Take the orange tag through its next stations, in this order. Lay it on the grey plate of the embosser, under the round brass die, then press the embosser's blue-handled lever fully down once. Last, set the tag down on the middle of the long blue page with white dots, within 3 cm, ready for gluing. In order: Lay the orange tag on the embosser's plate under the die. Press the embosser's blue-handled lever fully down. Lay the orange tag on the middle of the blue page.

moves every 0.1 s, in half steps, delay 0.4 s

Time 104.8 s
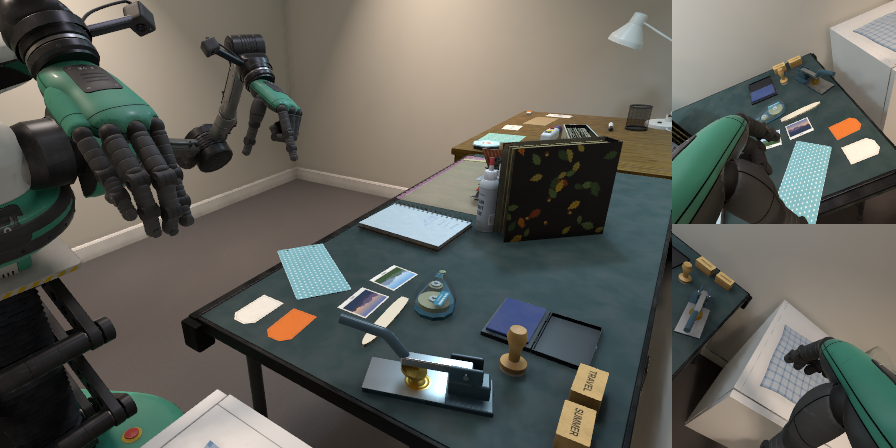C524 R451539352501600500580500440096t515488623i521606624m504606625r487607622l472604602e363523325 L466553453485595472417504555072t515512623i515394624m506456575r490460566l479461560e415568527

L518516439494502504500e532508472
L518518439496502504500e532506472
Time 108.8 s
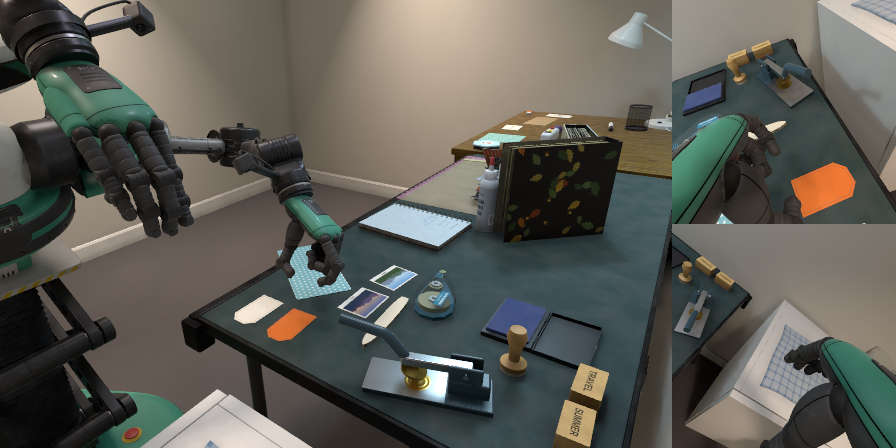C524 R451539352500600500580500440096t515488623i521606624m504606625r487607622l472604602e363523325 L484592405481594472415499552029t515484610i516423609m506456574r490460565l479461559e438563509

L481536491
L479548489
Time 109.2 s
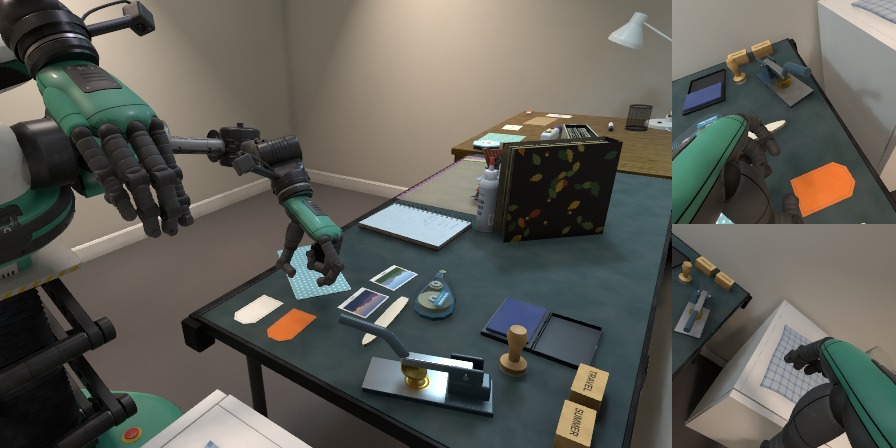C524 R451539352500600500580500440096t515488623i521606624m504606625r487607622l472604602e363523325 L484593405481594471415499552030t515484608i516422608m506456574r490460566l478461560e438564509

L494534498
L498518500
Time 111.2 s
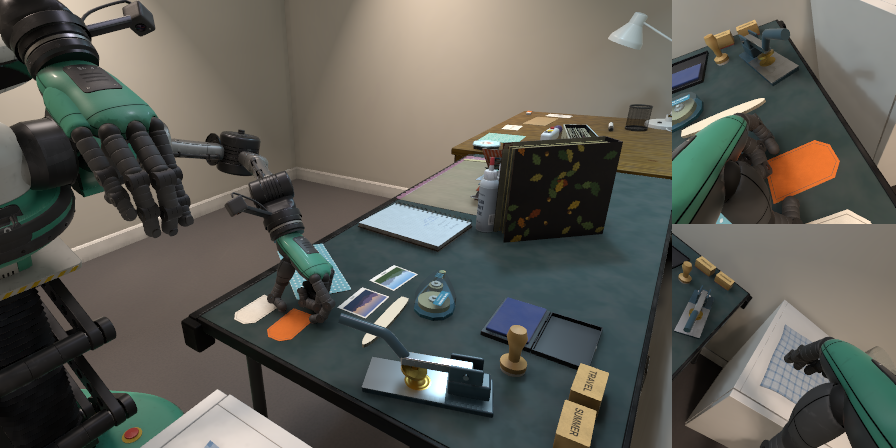C524 R451539352500600500580500440096t515488623i521606624m504606625r487607622l472604602e363523325 L480608403481594472415499552031t515485607i516421608m506456574r490460566l478461560e437567509

L498504500
L498506500
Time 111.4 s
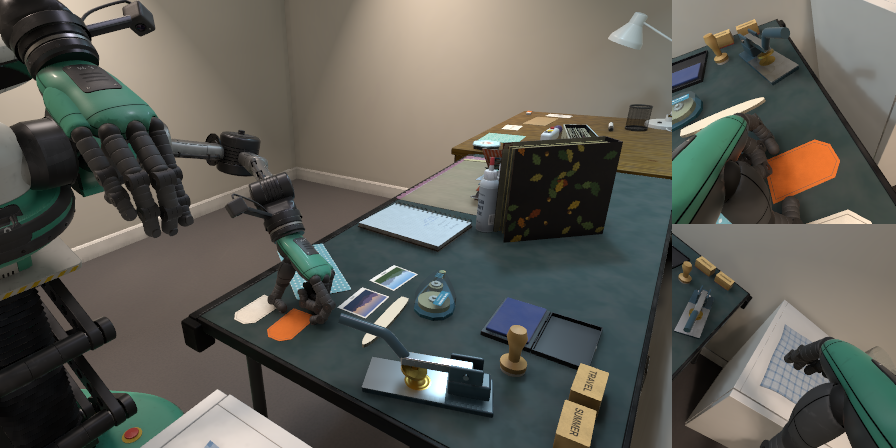C524 R451539352500600500580500440096t515488623i521606624m504606625r487607622l472604602e363523325 L480608403481594471415499552031t515485607i516421608m506456574r490460566l478461560e437567509

Li500500501
Lt501500501
hold
hold
L498508500
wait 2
Lt500496499i500505500
Lt500492499i501508498m500500498r500500499l501500499
L498506500t500484497i502516495m500500497r500500497l501500497
Lt501481494i503518493m500500497
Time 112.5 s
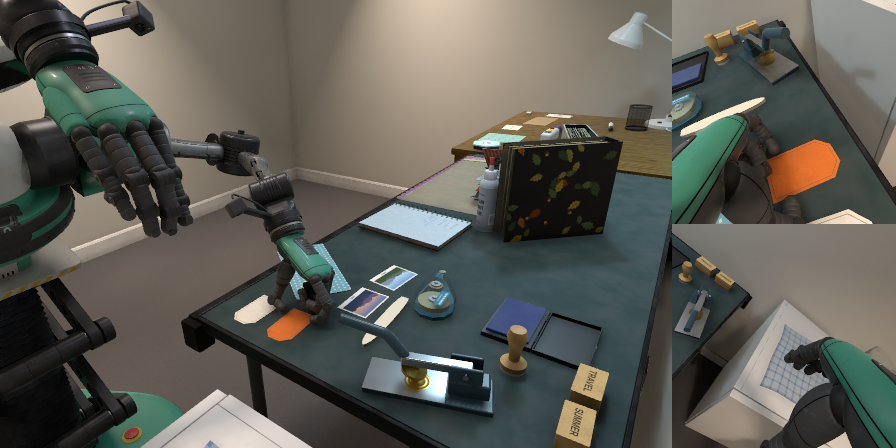C524 R451539352501600500580500440096t515488623i521606624m504606625r487607622l472604602e363523325 L480608403482594471415499552031t516485608i516421608m506456574r490460566l478461560e437567509

L500506500t501486496i502513495m500500497r500500497l501500497
L500506500t501489497i502512497m500500497r500500497
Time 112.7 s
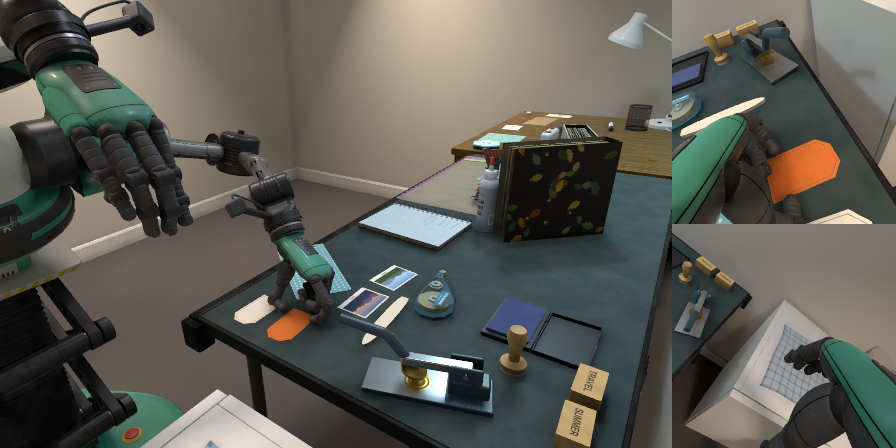C524 R451539352500600500580500440096t515488623i521606624m504606625r487607622l472604602e363523325 L480609403482594471415499552027t517482607i516425607m506456574r490460566l479461559e437567509

Lt500489497i502511497m500500497l500500498
Lm500500497r500500497l500500498
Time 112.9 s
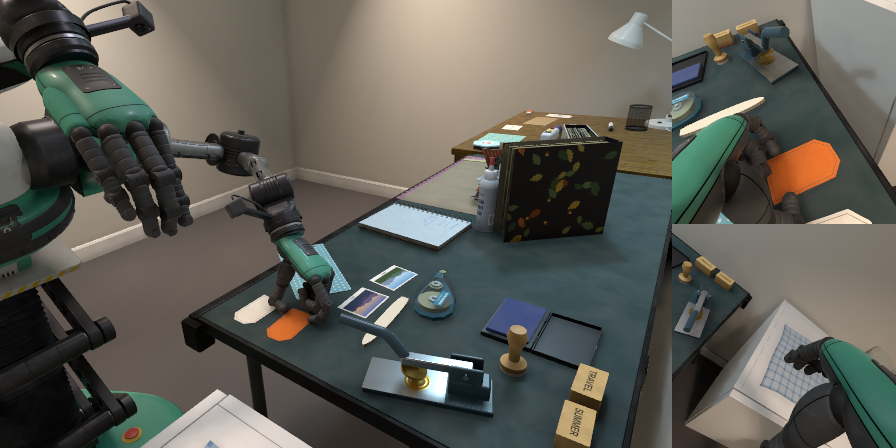C524 R451539352500600500580500440096t515488623i521606624m504606625r487607622l472604602e363523325 L480609403481594471415499552026t517482607i516424607m506456572r490460563l479461557e437567509

hold
L500496500t499490497i501510497m500500497r499499497l500499498
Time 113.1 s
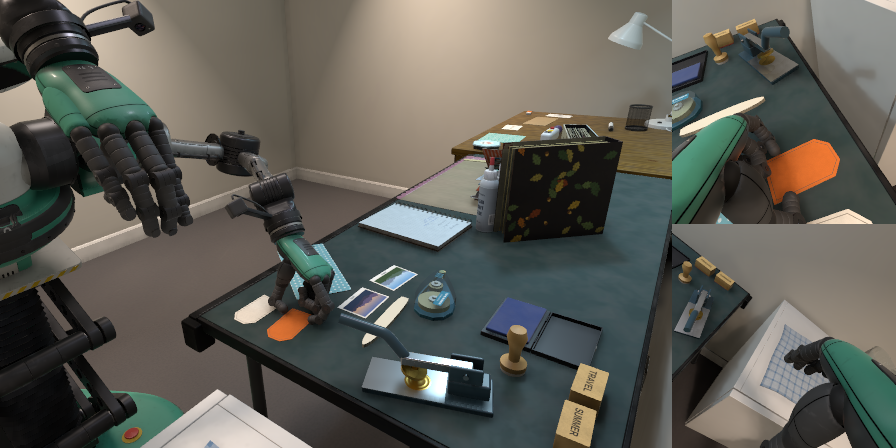C524 R451539352501600500580500440096t515488623i521606624m504606625r487607622l472604602e363523325 L480609403481594471415499552026t517482607i516424607m506456570r491460562l479461556e437567509

L500480498m500500497l500499498
L506462494m500500497
L511452487500498500500m500499498r500499498l500499499
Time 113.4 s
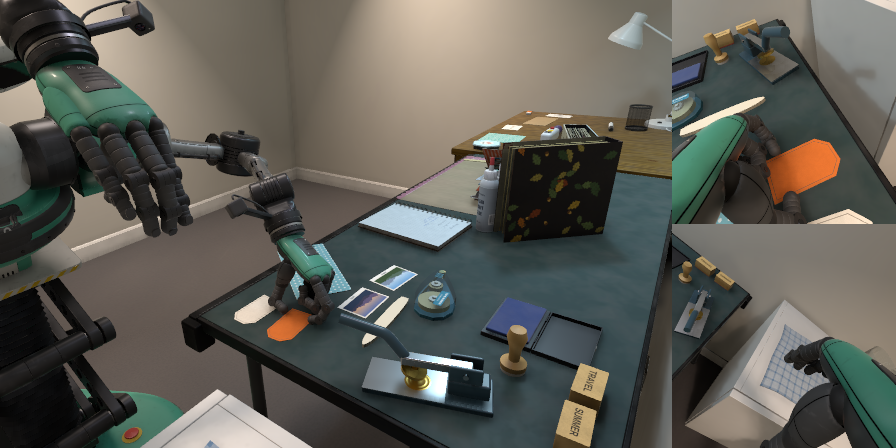C524 R451539352501600500580500440096t515488623i521606624m504606625r487607622l472604602e363523325 L480609403481594471415499552026t518482607i517424607m506456567r491460560l479461554e437567509

L521458478500490500500
L528472472500480500500
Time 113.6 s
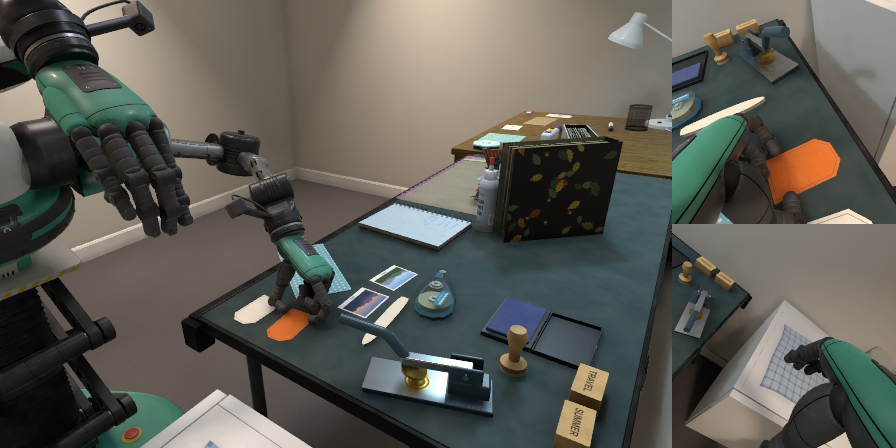C524 R451539352500600500580500440096t515488623i521606624m504606625r487607622l472604602e363523325 L480609403481594472415499552026t517482607i517424608m506456566r490460559l479460553e437567509

L534488466500472500500r500498499l500499499
L537498461500468500500
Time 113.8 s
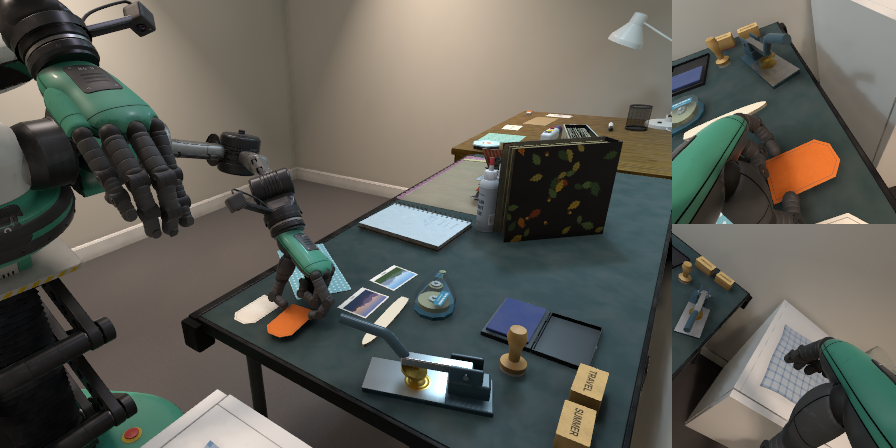C524 R451539352500600500580500440096t515488623i521606624m504606625r487607622l472604602e363523325 L481604402481594471415499552026t517481607i516424608m506456564r490459557l479460552e438567507

L541504457502472500500
L543510455502482500500
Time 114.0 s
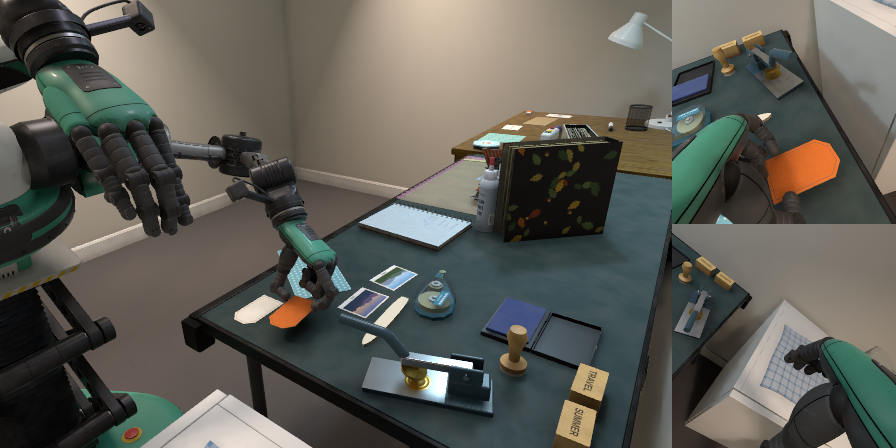C524 R451539352501600500580500440096t515488623i521606624m504606625r487607622l472604602e363523325 L483600399482594470412499548027t517481607i516424608m506455563r490458556l478459551e440570503

L539514459500490498500
L530514470
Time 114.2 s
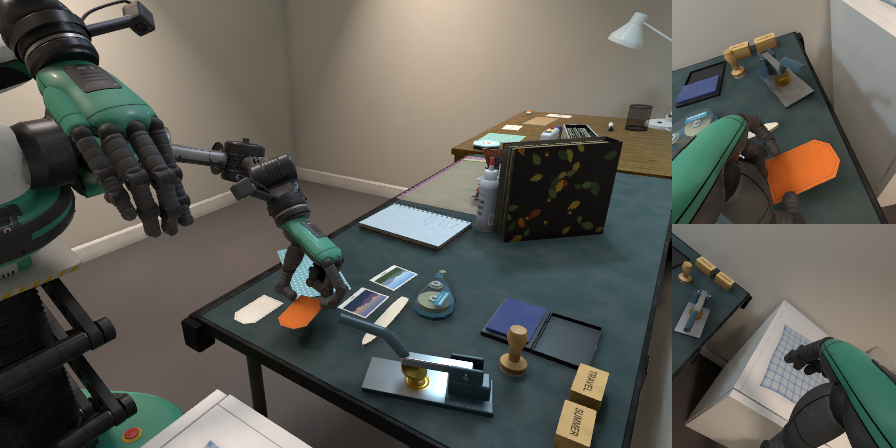C524 R451539352500600500580500440096t515488623i521606624m504606625r487607622l472604602e363523325 L486599397484594469409498541027t517481607i516424608m506455563r490458556l478459551e441572500

L519508481
hold
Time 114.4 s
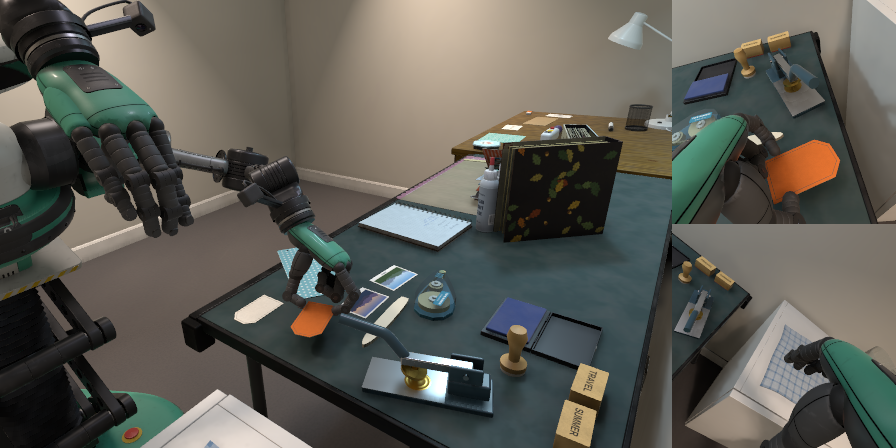C524 R451539352500600500580500440096t515488623i521606624m504606625r487607622l472604602e363523325 L492599391488594468405498530027t517481607i516424608m506455563r490457555l478458551e445576490

hold
hold
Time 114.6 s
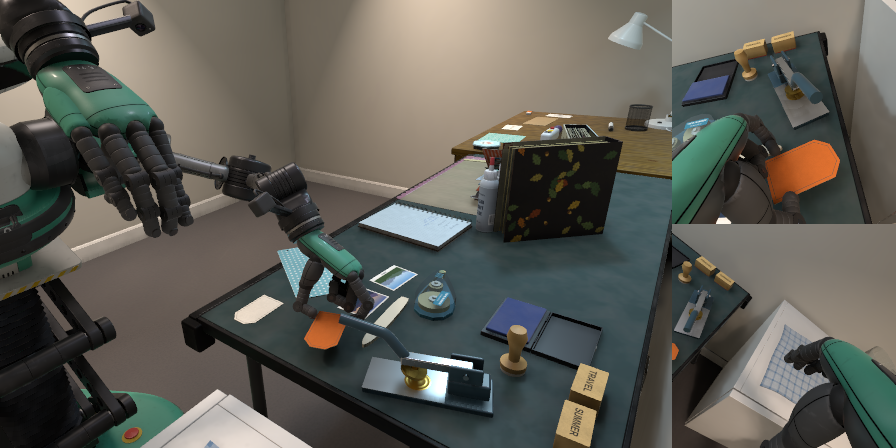C524 R451539352500600500580500440096t515488623i521606624m504606625r487607622l472604602e363523325 L496601387489594468404498527027t517481607i516424608m506455563r490457555l478458551e446578486

L500500500
L502500498
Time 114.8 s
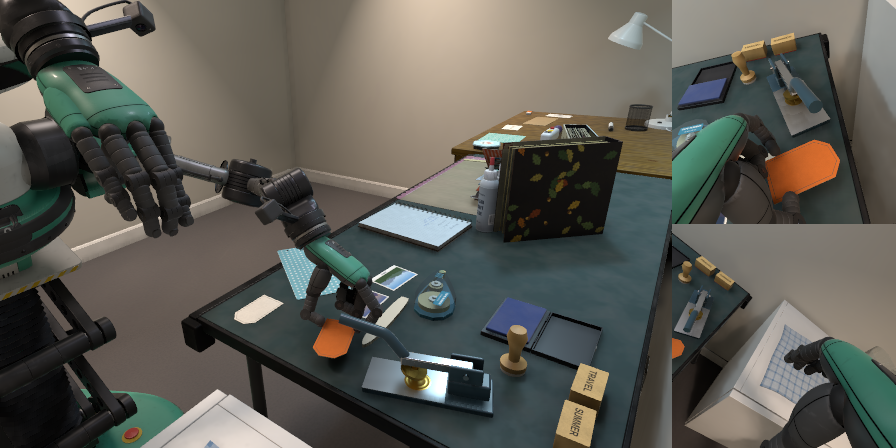C524 R451539352500600500580500440096t515488623i521606624m504606625r487607622l472604602e363523325 L498602386489594468404498527027t517481607i516424608m506455563r490457555l478458551e446578484

L515502489
L532504478500498500500
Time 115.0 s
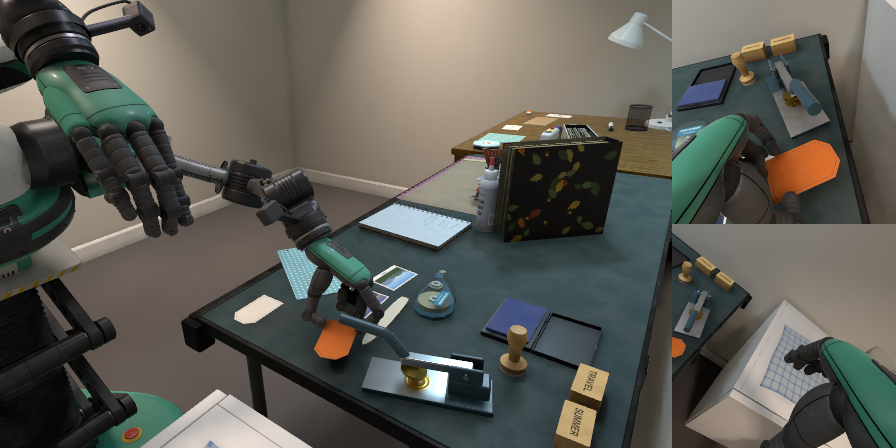C524 R451539352500600500580500440096t515488623i521606624m504606625r487607622l472604602e363523325 L498602386489594467404499527027t517481607i516424608m506455563r490457555l478458551e446578484

L546508467500496500500
L553510460500494500500
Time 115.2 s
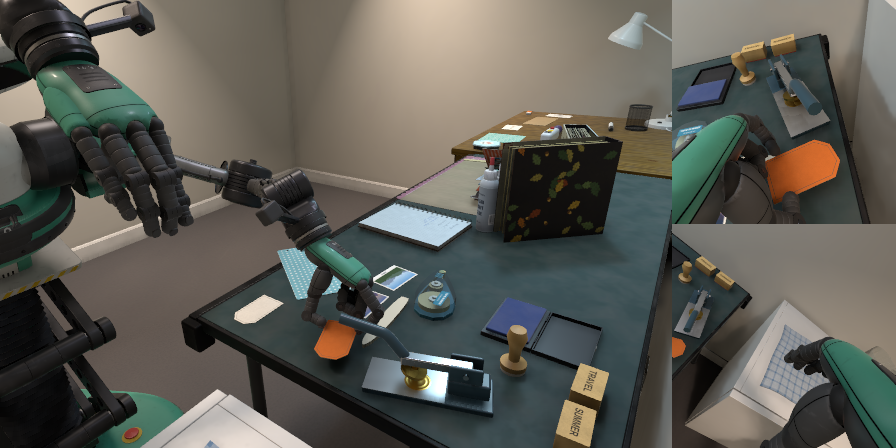C524 R451539352500600500580500440096t515488623i521606624m504606625r487607622l472604602e363523325 L498602385490594467404499527027t517481607i516424608m506455563r490457555l478458551e446578484

L557508460e512492439
L556506464500496498500e510488441
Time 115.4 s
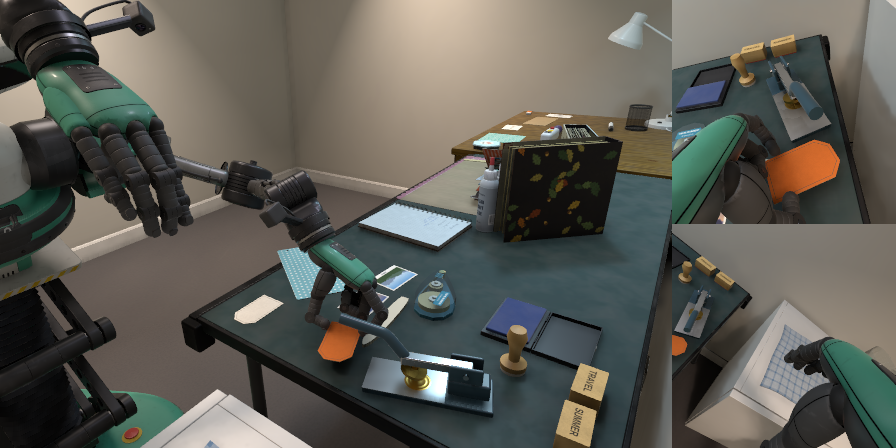C524 R451539352500600500580500440096t515488623i521606624m504606625r487607622l472604602e363523325 L501602383489594467404498526027t517481607i516424608m506455563r490457555l478458551e447579481

L554506468e506488445
L548506472
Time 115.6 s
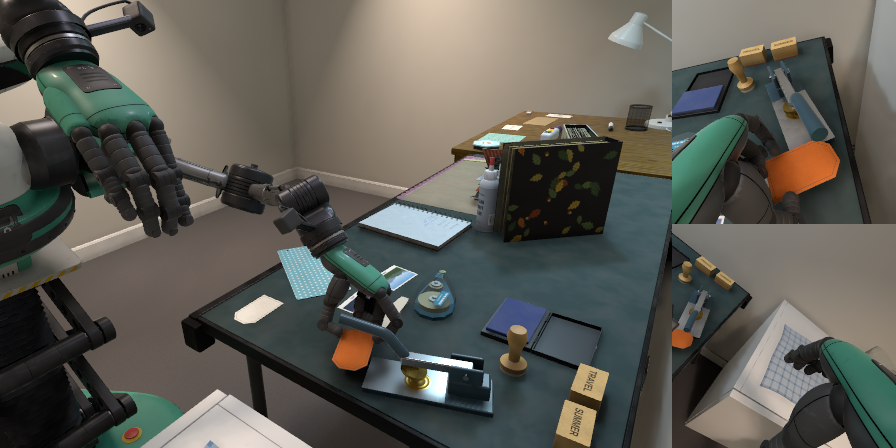C524 R451539352500600500580500440096t515488623i521606624m504606625r487607622l472604602e363523325 L507604379489594467403498525027t517481607i516424608m506455563r490457555l478458551e448579474

L542504477
L535502483
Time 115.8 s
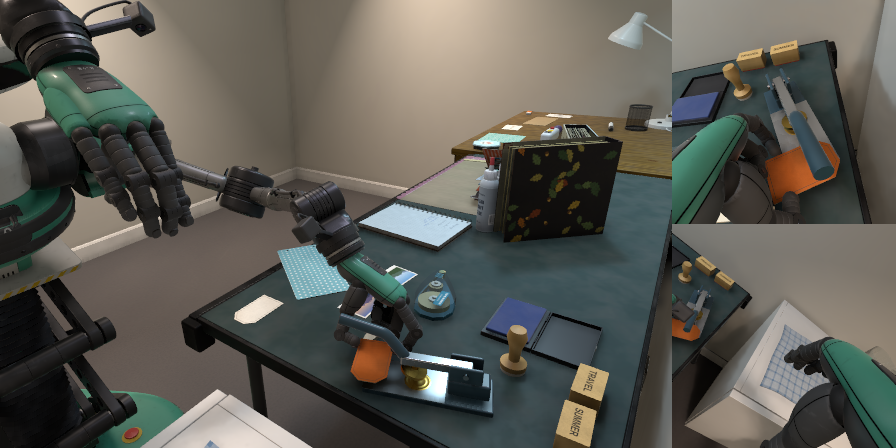C524 R451539352500600500580500440096t515488623i521606624m504606625r487607622l472604602e363523325 L513604376490594467403498524027t517481607i516424608m506455563r490457555l478458551e449577468

L521500490
hold
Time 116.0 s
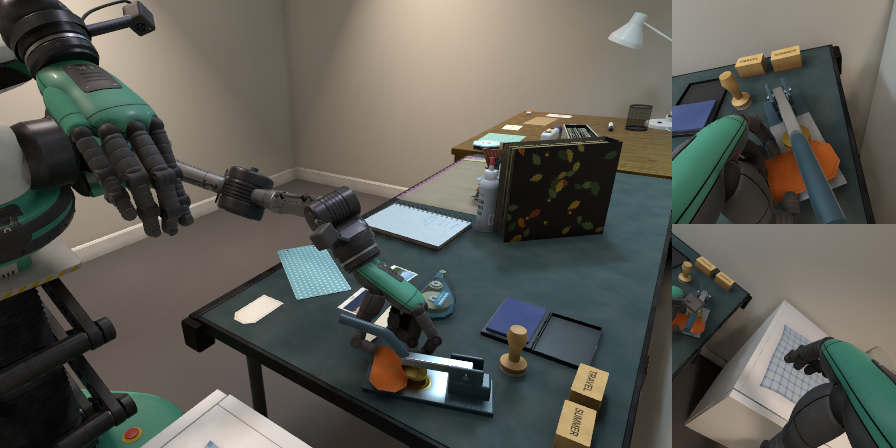C524 R451539352500600500580500440096t515488623i521606624m504606625r487607622l472604602e363523325 L518605373490594467403498523027t517481607i516424608m506455563r490457555l478458551e450576462

hold
hold
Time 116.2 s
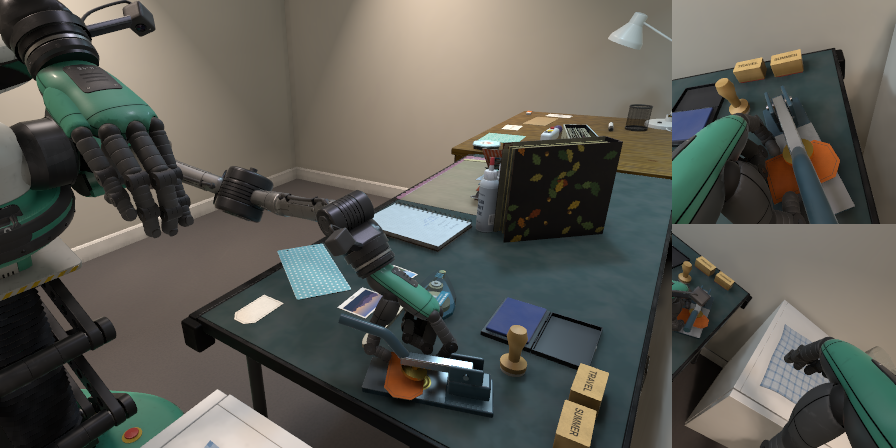C524 R451539352500600500580500440096t515488623i521606624m504606625r487607622l472604602e363523325 L522605371490594467403498523027t517481607i516424608m506455563r490457555l478458551e450575458

hold
L500502500
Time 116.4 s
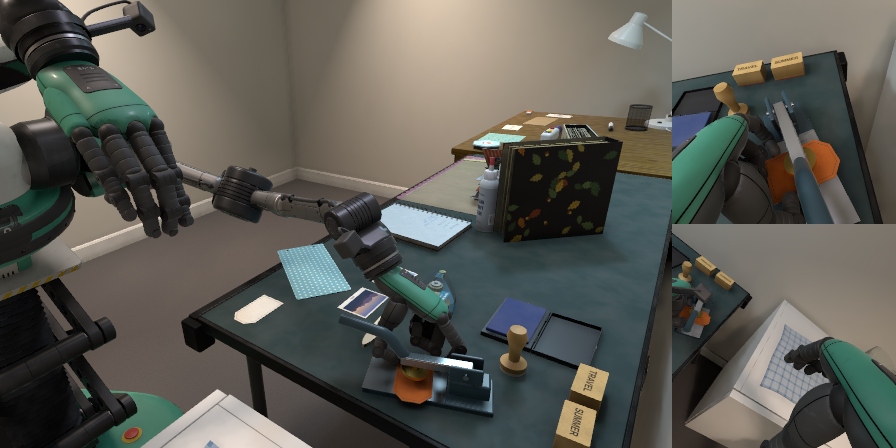C524 R451539352500600500580500440096t515488623i521606624m504606625r487607622l472604602e363523325 L523606370490594467403498523027t517481607i516424608m506455563r490457555l478458551e450574457

L500506500
L500508500
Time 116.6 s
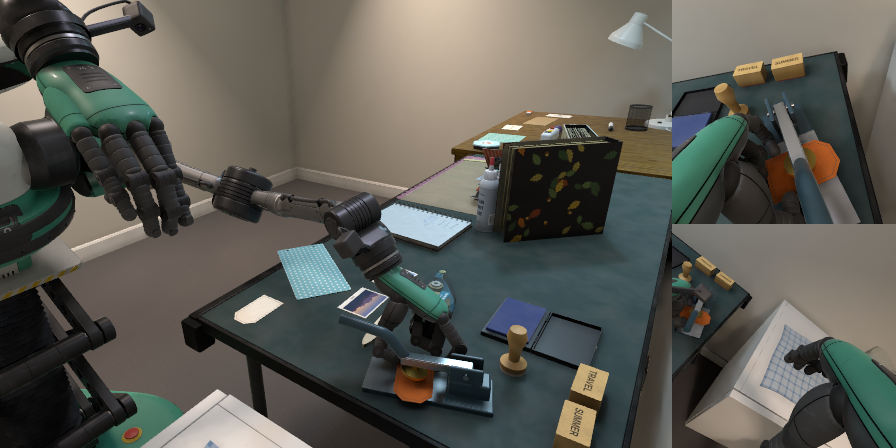C524 R451539352500600500580500440096t515488623i521606624m504606625r487607622l472604602e363523325 L523606370491594467403498523027t517481607i516424608m506455563r490457555l478458551e450574457

L500508502
L500498500
hold
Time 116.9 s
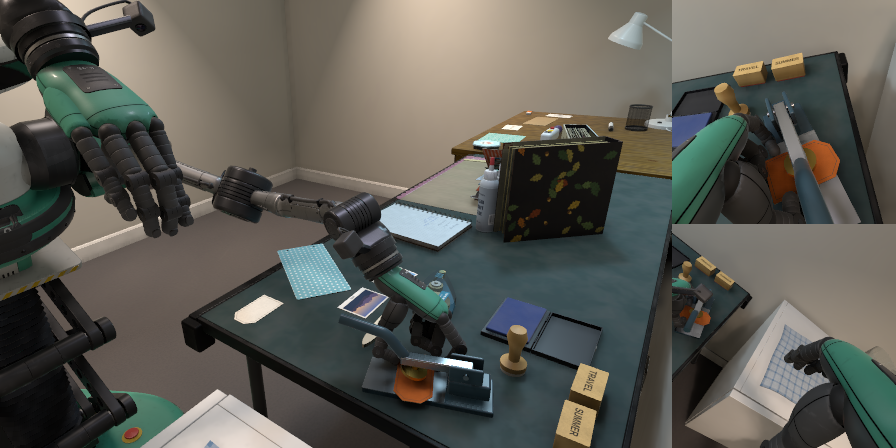C524 R451539352500600500580500440096t515488623i521606624m504606625r487607622l472604602e363523325 L523606370491594467403498523027t517481607i516424608m506455563r490457555l478458551e450575457

hold
hold
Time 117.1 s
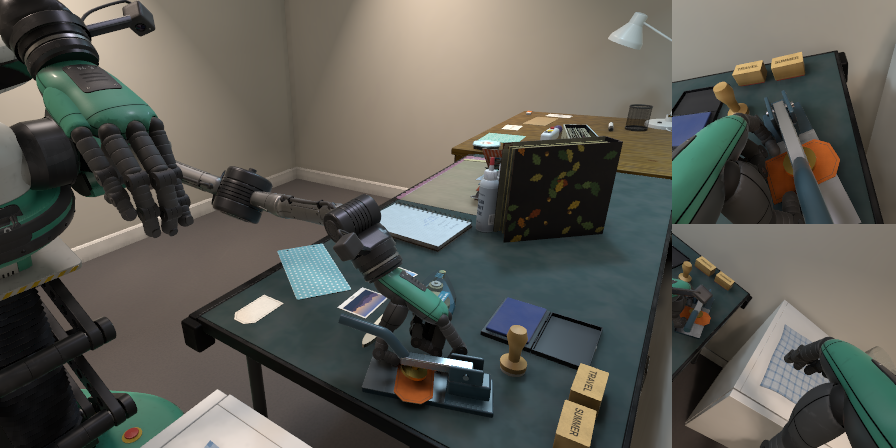C524 R451539352500600500580500440096t515488623i521606624m504606625r487607622l472604602e363523325 L523606370491594467403499523027t517482607i516424607m506455563r490457555l478458551e450575457

hold
hold
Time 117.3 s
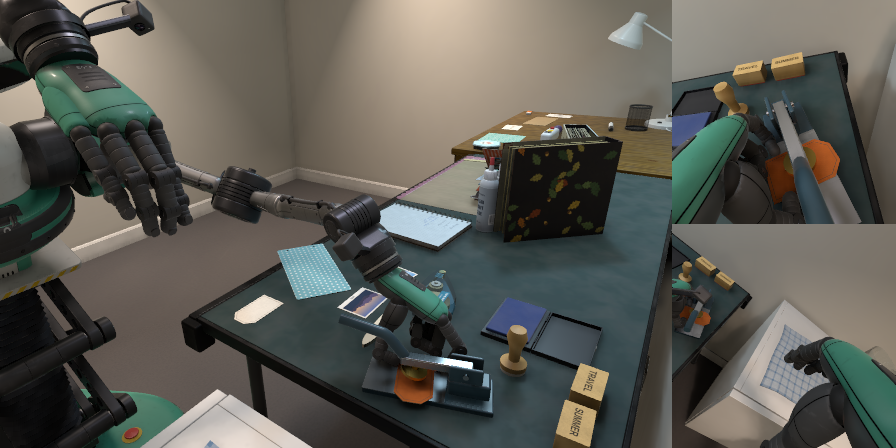C524 R451539352501600500580500440096t515488623i521606624m504606625r487607622l472604602e363523325 L523606370491594467403499523027t517481607i516424608m506455563r490457555l478458551e450575457

Lt500495499i501505499
Lt501500500i500501500
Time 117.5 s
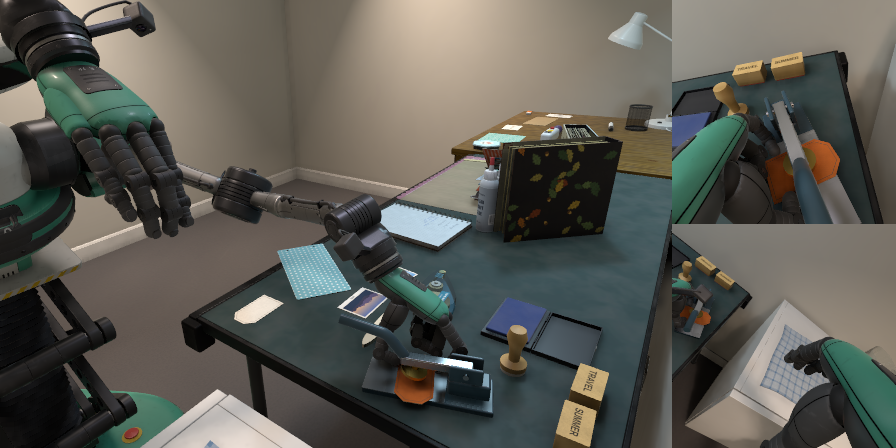C524 R451539352500600500580500440096t515488623i521606624m504606625r487607622l472604602e363523325 L523606370491594467403498523027t517481607i516424608m506455563r490457555l478458551e450575457

Lt500501500i500499500
Lt499502501i500498500
Lt499503501i499497501
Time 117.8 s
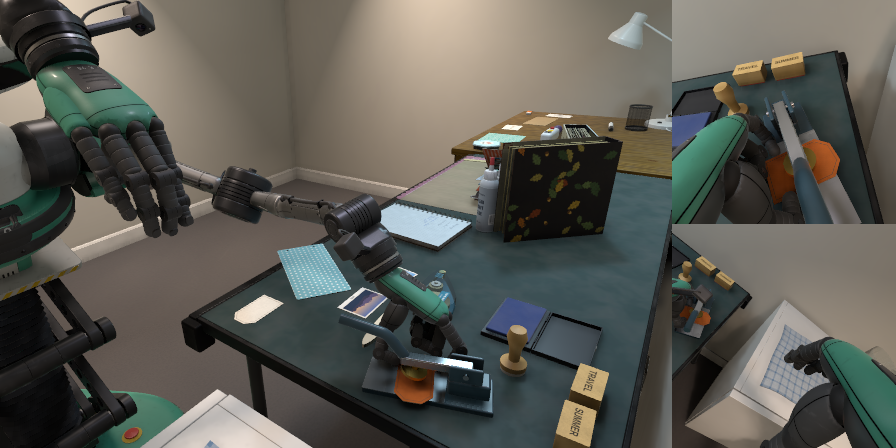C524 R451539352500600500580500440096t515488623i521606624m504606625r487607622l472604602e363523325 L523606370491594467403498523027t517482607i516424608m506455563r490457555l478458551e450575457

L500498502
hold
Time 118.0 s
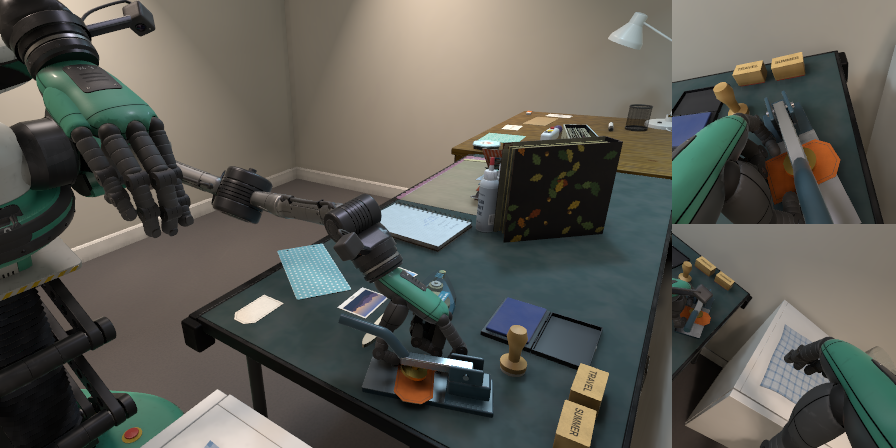C524 R451539352500600500580500440096t515488623i521606624m504606625r487607622l472604602e363523325 L523606370491594467403498523027t517482607i516424608m506455563r490457555l478458551e450575457

Li500499500
Li500499500
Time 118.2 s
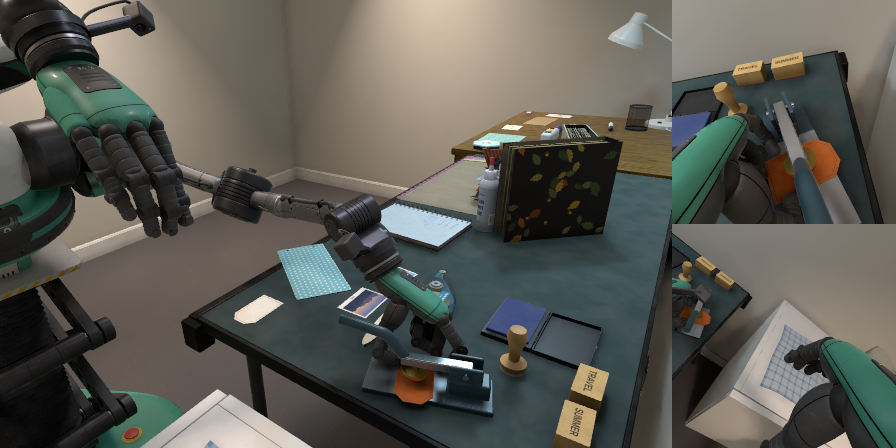C524 R451539352500600500580500440096t515488623i521606624m504606625r487607622l472604602e363523325 L523606370491594467403498523030t517483608i516423608m506455563r490457555l478458551e450575457

hold
L496490502i500499500
L491474509
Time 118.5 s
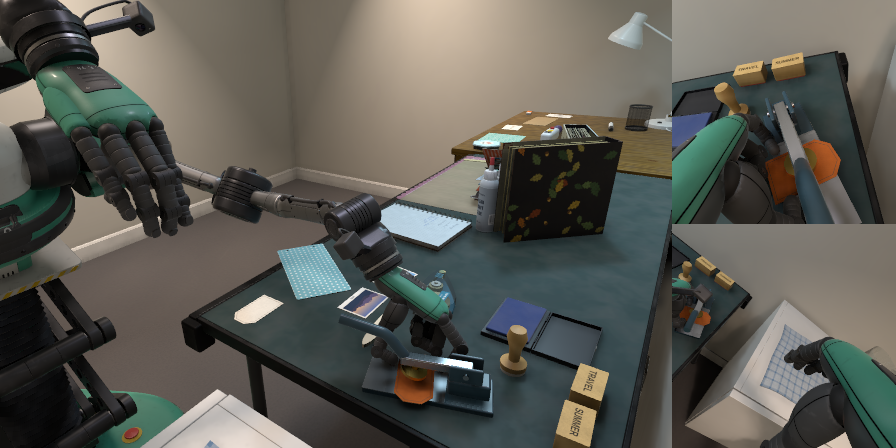C524 R451539352500600500580500440096t515488623i521606624m504606625r487607622l472604602e363523325 L523606370491594467403498523031t517485608i516422608m506455563r490457555l478458551e450575457

L485454513508500497500m500501503r500502502l500501502
L479442512520504495500m500501507r500501504l500501503
L475436510527506492500m500502507r500502507l501502506
L474436508533506492500m500500506l501501504
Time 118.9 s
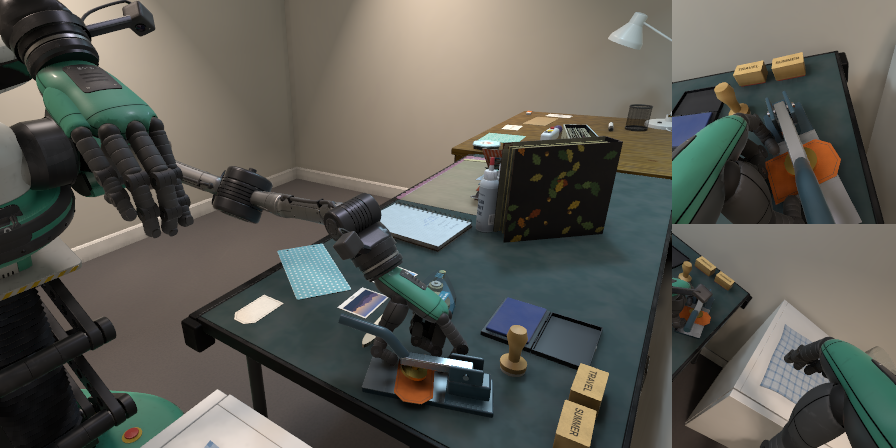C524 R451539352500600501580500440096t515488623i521606624m504606625r487607622l472604602e363523325 L523605371491594467403498523032t516485608i516421608m506455563r490457555l478458551e450574458

L476440504533504492500m500500504r500500504
L476446496531504492500t499500500m500499503r500500502l500500502
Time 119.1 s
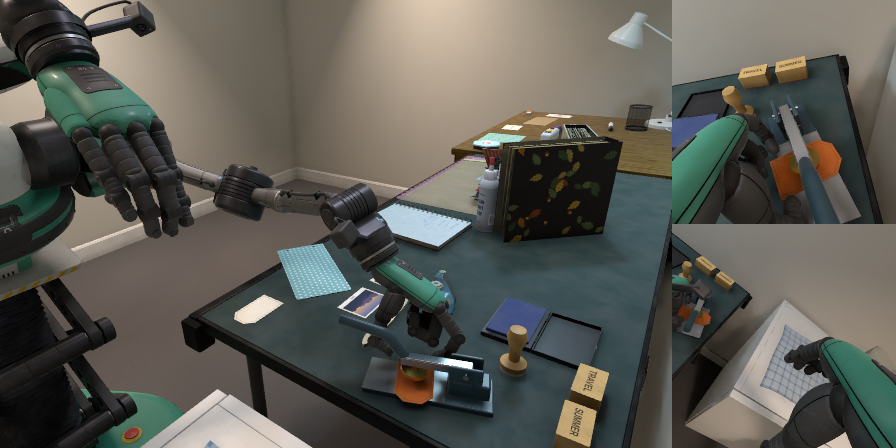C524 R451539352500600500580500440096t515488623i521606624m504606625r487607622l472604602e363523325 L521600372492595470403499523031t516485608i516421608m506456565r490458557l478459552e451572459

L477464482524504494500r500500502
L480486467r500500502l500500502
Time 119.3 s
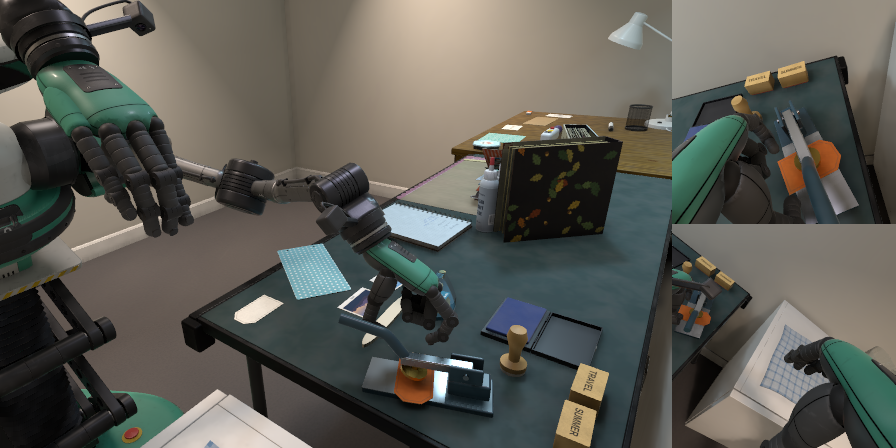C524 R451539352500600500580500440096t515488623i521606624m504606625r487607622l472604602e363523325 L519595373493597478403499525031t516485608i516421608m506457569r490459560l478460554e451570458

L486510467r500500502
L491528481r500501501
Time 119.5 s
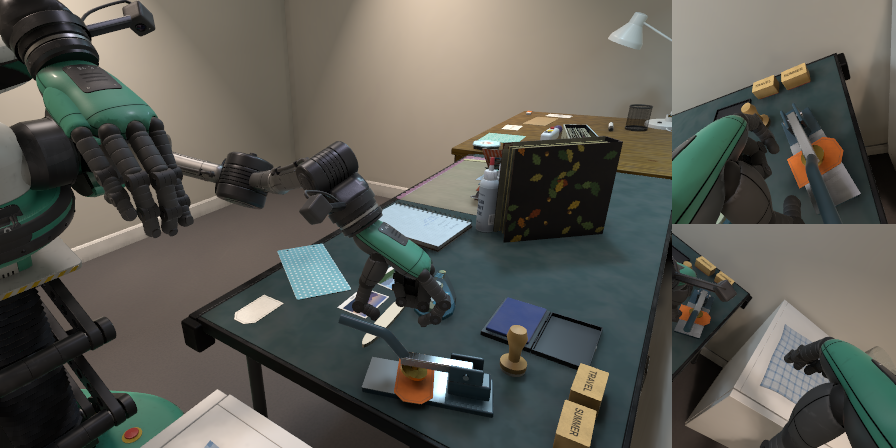C524 R451539352500600500580500440096t515488623i521606624m504606625r487607622l472604602e363523325 L517589374496599490403499526031t516485608i516421608m506457572r490459563l478460556e452566455

L492538495l501501501
L492542503e499516514
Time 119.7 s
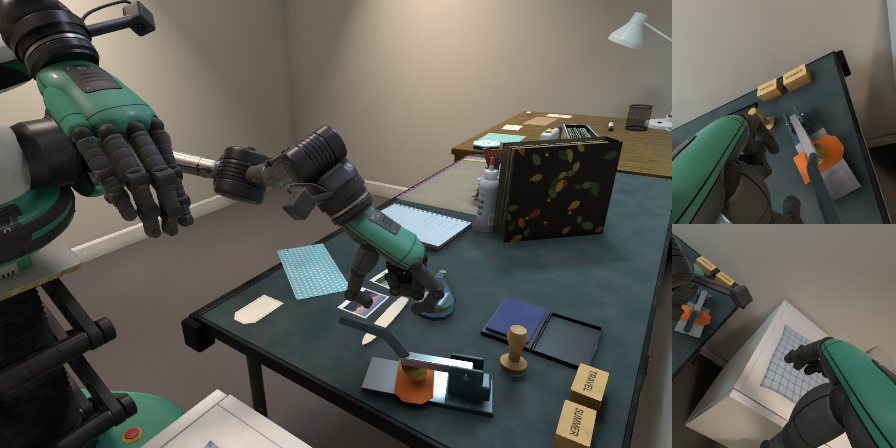C524 R451539352500600500580500440096t515488623i521606624m504606625r487607622l472604602e363523325 L514584372498600500404498527031t516485608i516421608m506456574r490459565l478460558e452563449

L492538503
L494534502
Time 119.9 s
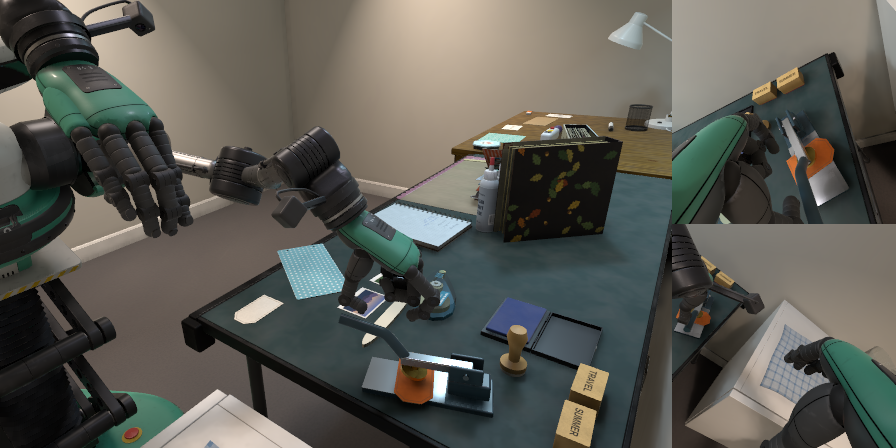C524 R451539352500600500580500440096t515488623i521606624m504606625r487607622l472604602e363523325 L513585370498600500404498527031t516485608i516421608m506456574r490459566l478460559e452563448

L496530502t501501500
L500526500
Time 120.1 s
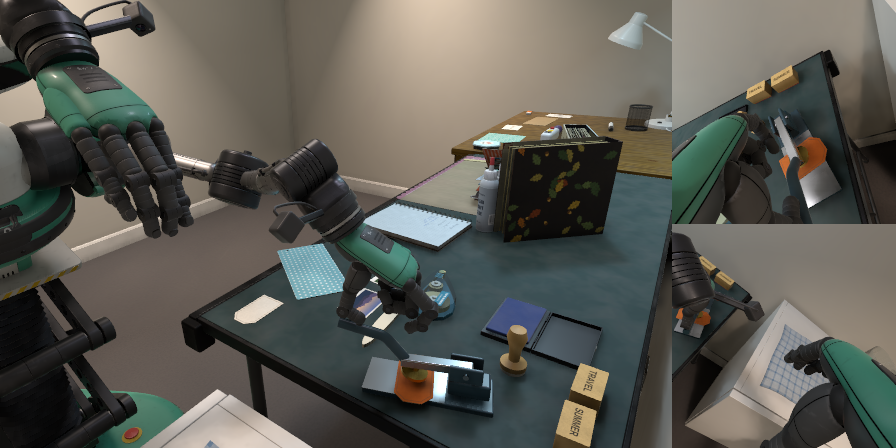C524 R451539352500600500580500440096t515488623i521606624m504606625r487607622l472604602e363523325 L512590369498600500404498527031t515485608i516421608m506456574r490460566l479461559e451565449

L500524500
L500526500
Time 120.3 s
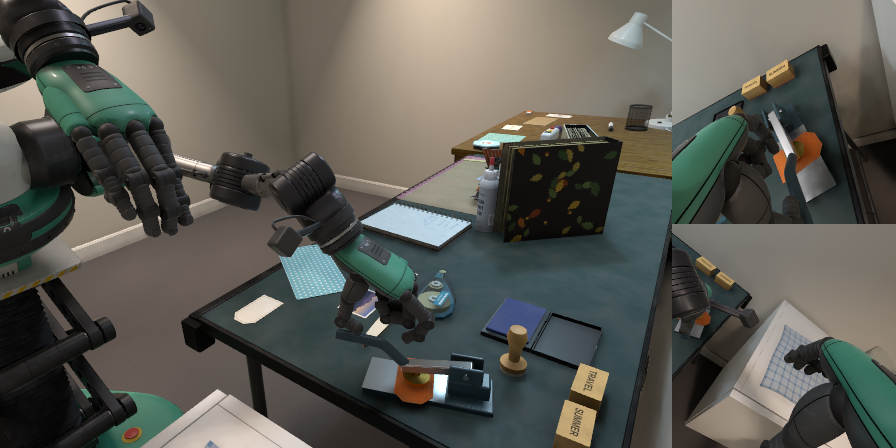C524 R451539352501600500580500440096t515488623i521606624m504606625r487607622l472604602e363523325 L511593369498600500404498527031t515484608i516421608m506456574r490460566l479461560e451567450

hold
hold
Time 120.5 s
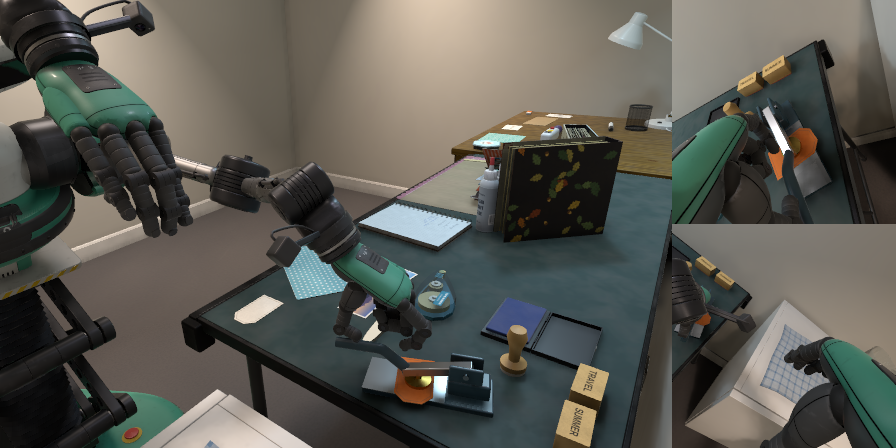C524 R451539352501600500580500440096t515488623i521606624m504606625r487607622l472604602e363523325 L511595369498600500404498527031t515484607i516421608m506456574r490460566l479461560e451567450

Lt502503501
hold
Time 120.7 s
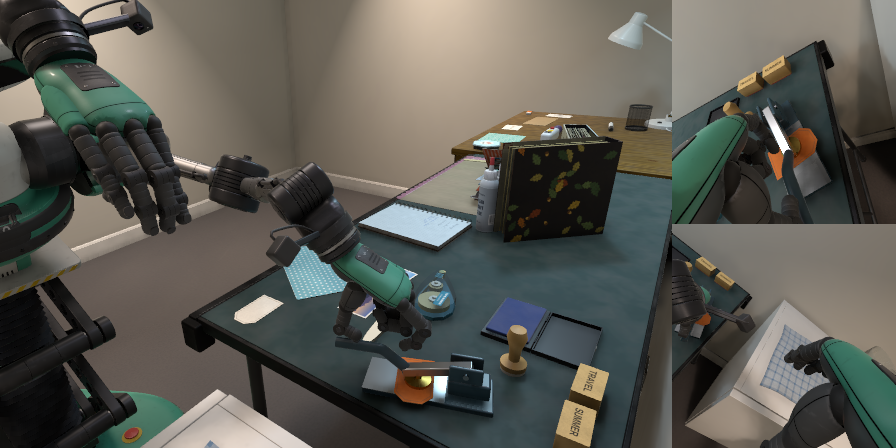C524 R450539353501600500580500440096t515488623i521606624m504606625r487607622l472604602e363523325 L511595369498600500404499527030t515483607i516421608m506456574r490460566l479461560e451567450

Lt502504502
hold
Lt502504502
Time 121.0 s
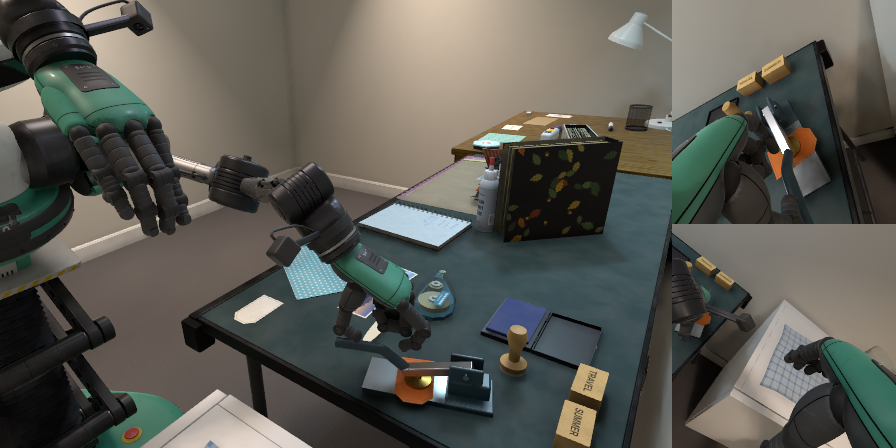C524 R450539352501600500580500440096t515488623i521606624m504606625r487607622l472604602e363523325 L511595369498600500404498527030t515483607i516421608m506456574r490460566l479461560e451567450

L500524500t502504502
L500522500
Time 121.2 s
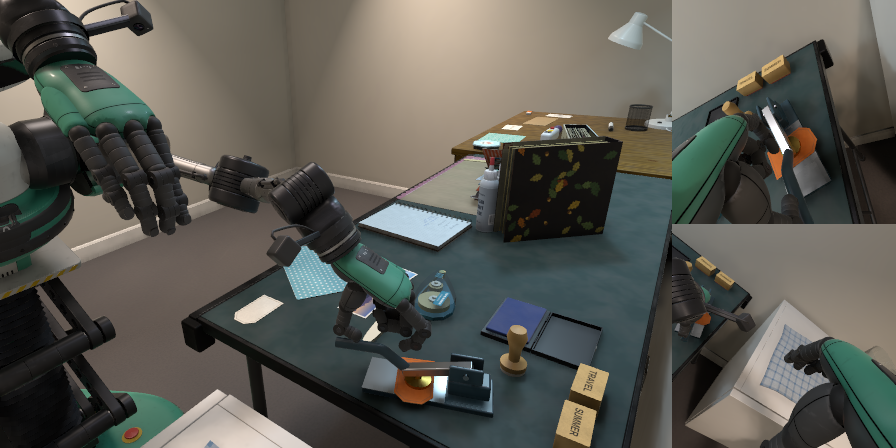C524 R450539352501600500580500440096t515488623i521606624m504606625r487607622l472604602e363523325 L511595369498600500404498527030t515484607i516421608m506456574r490460566l479461560e451567450

L502506500t502505502
L504488500
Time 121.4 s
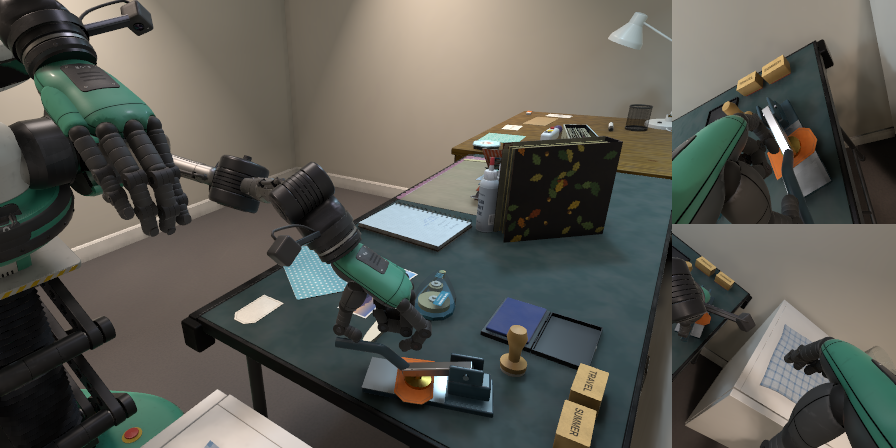C524 R450539352501600500580500440096t515488623i521606624m504606625r487607622l472604602e363523325 L511595369498600500404498527030t515484607i516421608m506456574r490460566l479461560e451567450

L506464498
L506442498
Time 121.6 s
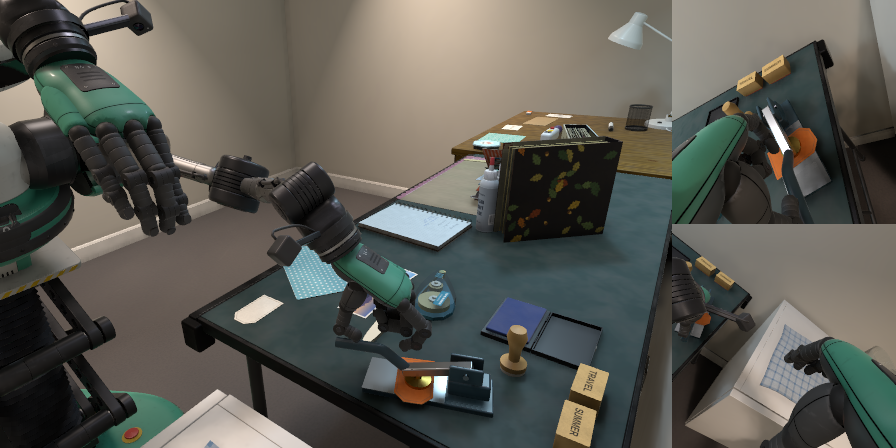C524 R450539352501600500580500440096t515488623i521606624m504606625r487607622l472604602e363523325 L511595369498600500404498527030t515484607i516421608m506456574r490460566l479461560e451567450

L507444508
L509460517t501500500
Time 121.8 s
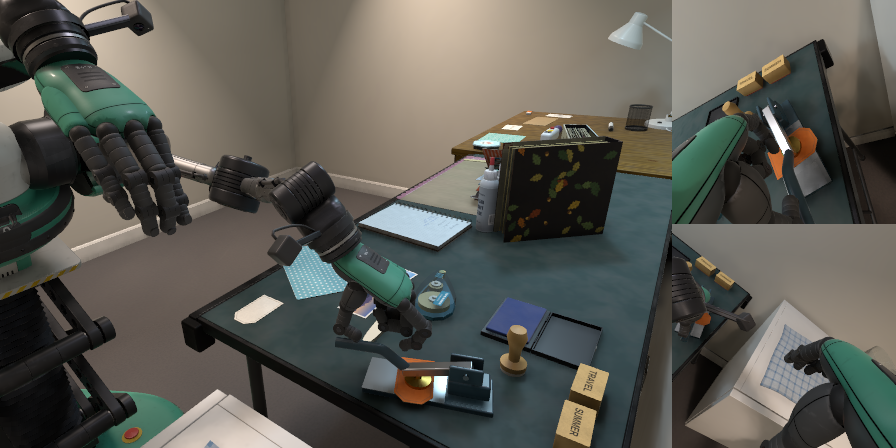C524 R451539352501600500580500440096t515488623i521606624m504606625r487607622l472604602e363523325 L511595369497600500404497527031t516484607i516421608m506456574r490460566l479461560e451567450

L516488529496498500500t500499500
L520510531492498503500t499497499
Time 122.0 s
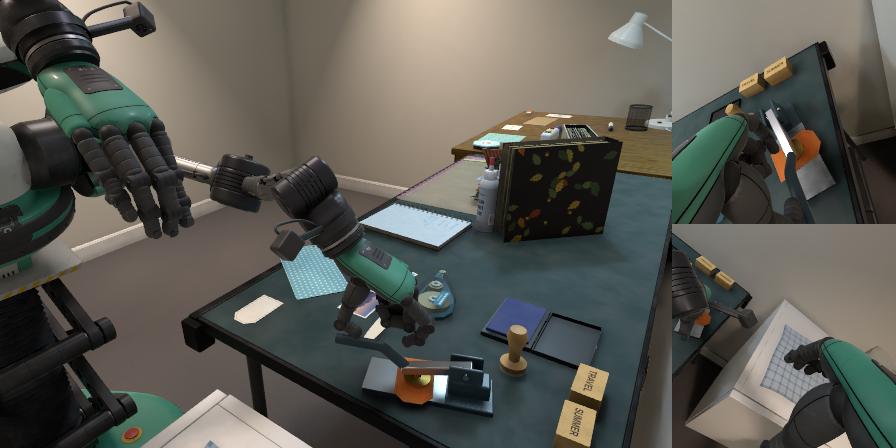C524 R451539352500600501580500440096t515488623i521606624m504606625r487607622l472604602e363523325 L512592369498600500404498527034t516487608i516421608m506456574r490460566l479461560e451566449

L522534521482498505500
L521548507473496508500t499498499
